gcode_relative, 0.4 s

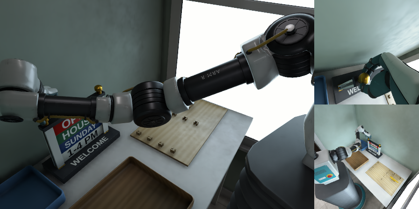R 447 -633 258, 1 0 -100, -40 -91 0, 23, tips 13 27 124, 24 65 125, 6 64 125, -10 41 57, -22 41 51. Base. Camera 478 -3 698, -49 -65 -58, -81 58 3

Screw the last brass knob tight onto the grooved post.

G91 G1 X0.4 Y-0.1 Z-0.2 A0.0 B0.3 C-5.8 S7.1
M100 (thumb) 1.6 8.8 -3.0
M100 (index) -0.5 -4.0 -1.6
M100 (middle) -1.0 -1.7 -0.1
M100 (ring) 0.0 1.1 -0.3
